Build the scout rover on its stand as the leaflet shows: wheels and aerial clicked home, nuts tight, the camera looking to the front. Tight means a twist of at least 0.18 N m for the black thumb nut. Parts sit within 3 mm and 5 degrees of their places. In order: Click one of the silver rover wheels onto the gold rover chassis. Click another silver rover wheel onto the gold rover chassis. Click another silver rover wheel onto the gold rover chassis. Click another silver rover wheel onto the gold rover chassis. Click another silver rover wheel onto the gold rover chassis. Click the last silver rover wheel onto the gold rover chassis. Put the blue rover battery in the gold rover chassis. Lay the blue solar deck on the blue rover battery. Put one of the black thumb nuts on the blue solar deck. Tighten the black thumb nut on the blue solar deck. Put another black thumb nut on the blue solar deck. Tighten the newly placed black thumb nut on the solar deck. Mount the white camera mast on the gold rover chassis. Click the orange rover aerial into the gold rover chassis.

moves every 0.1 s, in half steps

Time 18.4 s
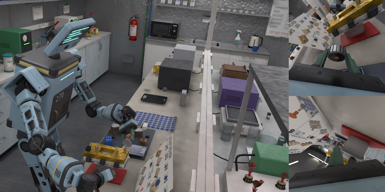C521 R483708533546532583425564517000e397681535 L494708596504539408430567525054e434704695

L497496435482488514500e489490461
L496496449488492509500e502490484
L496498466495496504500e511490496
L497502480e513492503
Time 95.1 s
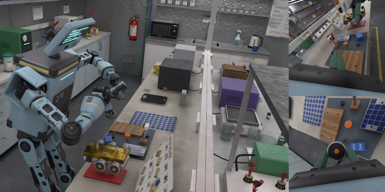C521 R465686645524586545529538412054e424677558 L482685702537532413424564491000e409640802

R483468417524522518500 L492510461502504501500
R484474415524524518500 L487516435502506501500
R483480417525522517500 L483520417500508500500
R485486428522518514500 L483520417500508500500
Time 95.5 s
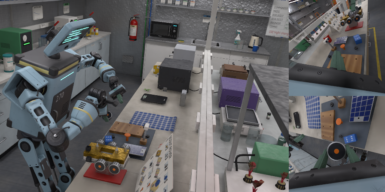C521 R462680627522580556508556418054e410678543 L479688690533532411423564494000e418645799

R486490439517516513500 L486518423500508500500
R490492444516516512500 L486516429500506500500
R490494444516516512500 L485518428500506500500
R488494440516516512500 L484516425500508500500
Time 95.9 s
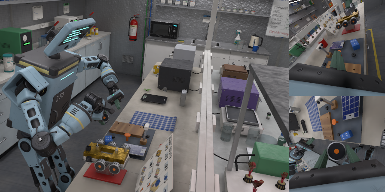C521 R459678614522574564493566425054e398679535 L476691673528531409423564498000e434645791

R487494435517516513500 L484520422502508501500
R487492427520518513500 L482524411502508501500
R486490419523522515500 L479526399503510500500
R483490414524522518500 L479526393501510498500
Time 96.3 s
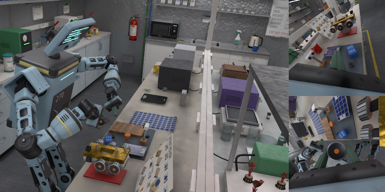C521 R456677599524566571476575438054e383677527 L472696654522532408423564504000e453642773

R483490414524522518500 L480524391500510500500e573500385
R484492415523522515500 L479524393500510500500
R484490415523522515500 L477524395500510500500
R483492414524522518500 L476526393500510500500
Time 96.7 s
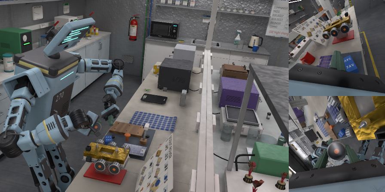C521 R453674580528556578457580458054e367671521 L467701631515532406424564510000e467643749

R484492415524522518500 L479524393500510500500
R484498415524522518500 L479526393502510501500
R486506413524522518500 L479522396500510500500
R484518412524524518500 L479518406500508500500
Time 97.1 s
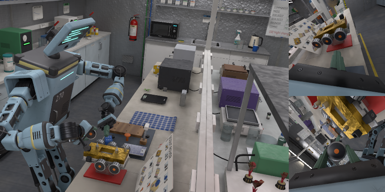C521 R450674561535546582441579481054e356666519 L462706607507532406425564516000e471649725

R484534415523522515500 L484514419500506500500
R485552418522522514500 L487508442e497502438
R487566425521520516500 L491504463
R489578436517516513500 L497500478
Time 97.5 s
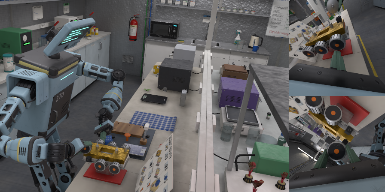C521 R447684543543536583431573505054e350669521 L459708594505532405425564518000e470651712

R490586450516514512500 L500500487
R494582468513512510500e506530512 L501500496
R500568487507508508500
R504544508504504505500
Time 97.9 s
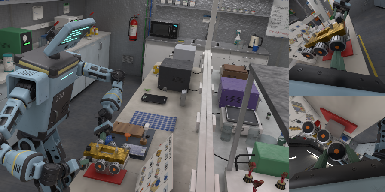C521 R446701535548531582427566517054e351676524 L459708592505532405425564518000e470651710

R506520522502502501500
R506506522
R505500514
R501500506
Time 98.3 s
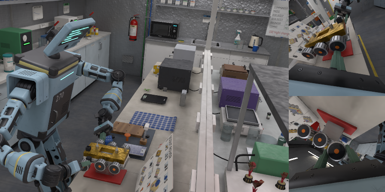C521 R447704539548531582427566519054e350678525 L459708592505532405425564518000e470651710

hold
hold
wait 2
R504502508
R506502515500498500500
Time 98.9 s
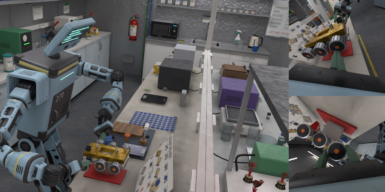C521 R448704539548531582427566518054e350678525 L459708592505532405425564518000e470651710

R507502518
R505500516 L498498499
R503500515 L498496493
R503498515 L496496489
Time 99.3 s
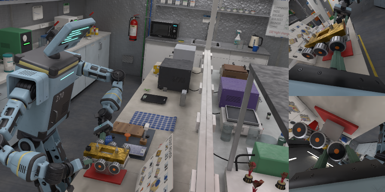C521 R449704543547531582427566518054e350679525 L458708591505532405425564518000e470650709

R503500515500500500500 L497496488
R505500516 L497496488
R505500516 L498498486498500499500
R506502515 L498500483
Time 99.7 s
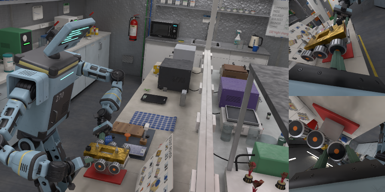C521 R449704546547531582427566518054e350680526 L458707589505532405425564517000e470650707

R510502520 L496500479
R511504526 L493500472500502500500
R513504530 L490500467
R514506534 L487498465
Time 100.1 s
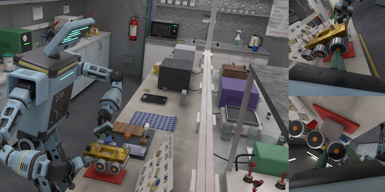C521 R449704546548532582427566517054e350680526 L459708589506533406425564517000e470650706

hold
hold
R511504526 L487494475
R508502516 L488492483
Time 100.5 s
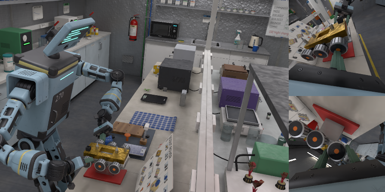C521 R449704546548532581427565518054e350679526 L459708589506533406425564517000e470650706

R504500508 L490494493
R500500503 L493494502
R500498500 L498498509
R500498497 L503500512
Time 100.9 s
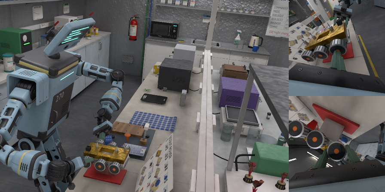C521 R449704546548532582426565518054e350679526 L458707590505532405425564518000e470649708

R499498494 L501500511
R500498493 L502500507
L502500504
hold
